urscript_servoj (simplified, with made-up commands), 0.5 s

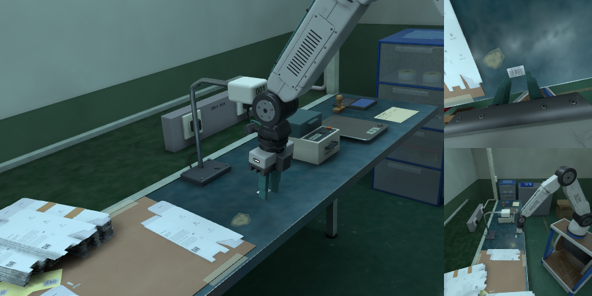R joints 30 31 113 -1 28 5, 735 -317 68, 12 -8 -99, -55 -84 0, 32. Camera 636 644 594, 19 -90 -39, -98 -17 -9
servoj([0.5181, 0.5495, 1.9656, -0.0203, 0.4880, 0.0806])
rq_move(182)

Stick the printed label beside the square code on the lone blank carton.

servoj([0.3223, 0.6765, 1.7664, -0.0073, 0.6816, 0.2642])
rq_move(184)
